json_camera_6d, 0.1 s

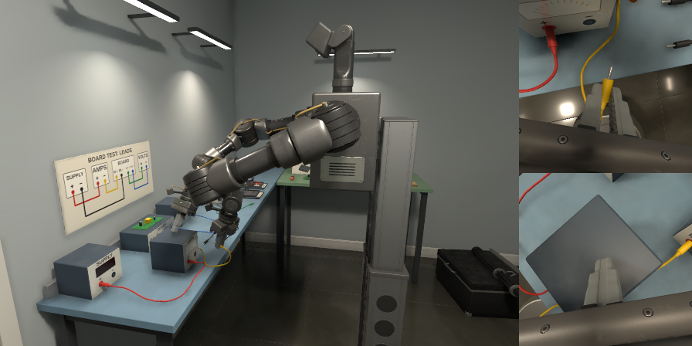R -339 225 1239, -36 91 -18, -73 -15 67, 0. L -156 278 1211, -28 86 43, 59 -20 78, 11. Base. Camera 630, -1 -97 -22
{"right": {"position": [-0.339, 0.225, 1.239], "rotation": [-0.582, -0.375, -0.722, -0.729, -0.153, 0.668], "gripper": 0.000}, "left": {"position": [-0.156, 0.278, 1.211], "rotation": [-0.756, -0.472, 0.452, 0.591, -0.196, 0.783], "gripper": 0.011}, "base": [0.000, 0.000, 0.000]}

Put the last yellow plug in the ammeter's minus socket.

{"right": {"position": [-0.339, 0.232, 1.241], "rotation": [-0.587, -0.368, -0.722, -0.728, -0.150, 0.669], "gripper": 0.000}, "left": {"position": [-0.164, 0.285, 1.216], "rotation": [-0.889, -0.375, 0.265, 0.361, -0.217, 0.907], "gripper": 0.000}, "base": [0.000, 0.000, 0.000]}
